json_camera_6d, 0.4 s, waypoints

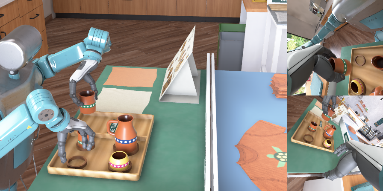R -199 163 1177, 1 90 43, 62 -34 71, 72, tips 15 3 124, 21 90 125, 4 90 125. L -201 15 1416, 24 95 18, 73 -30 61, 50, tips 15 -10 124, 21 -76 125, 4 -75 125. Base. Camera 866, -1 -90 -43
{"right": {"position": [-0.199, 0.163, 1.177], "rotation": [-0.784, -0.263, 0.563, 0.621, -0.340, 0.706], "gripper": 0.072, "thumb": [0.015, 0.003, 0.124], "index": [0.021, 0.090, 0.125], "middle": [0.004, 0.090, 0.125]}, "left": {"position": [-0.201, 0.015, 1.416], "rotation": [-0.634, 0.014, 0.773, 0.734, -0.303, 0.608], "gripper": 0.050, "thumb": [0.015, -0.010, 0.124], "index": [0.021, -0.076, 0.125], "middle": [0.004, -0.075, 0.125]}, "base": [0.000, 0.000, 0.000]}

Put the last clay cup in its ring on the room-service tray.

{"right": {"position": [-0.199, 0.164, 1.177], "rotation": [-0.783, -0.264, 0.563, 0.621, -0.340, 0.706], "gripper": 0.072, "thumb": [0.015, 0.003, 0.124], "index": [0.021, 0.091, 0.125], "middle": [0.004, 0.091, 0.125]}, "left": {"position": [-0.244, 0.091, 1.405], "rotation": [-0.491, -0.028, 0.871, 0.850, -0.237, 0.471], "gripper": 0.036, "thumb": [0.017, -0.035, 0.120], "index": [0.020, -0.061, 0.122], "middle": [0.004, -0.065, 0.123]}, "base": [0.000, 0.000, 0.000]}
